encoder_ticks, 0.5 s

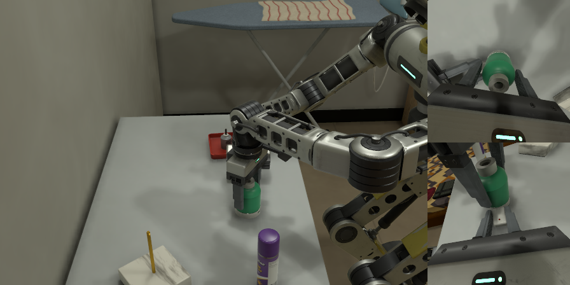R joints 40 19 -47 85 -98 54 -48, 499 56 19, 16 87 -47, 98 -18 0, 27. L joints 89 25 -93 80 90 -86 17, 508 104 51, 0 0 -100, 62 78 0, 70. Torso joints 228. Base. Camera 662 963 769, -8 -83 -55, -99 11 -3
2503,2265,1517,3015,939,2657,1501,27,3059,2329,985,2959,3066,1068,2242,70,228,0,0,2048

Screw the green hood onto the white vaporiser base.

2502,2265,1518,3015,941,2656,1499,18,3059,2329,985,2959,3066,1068,2244,51,227,0,0,2048
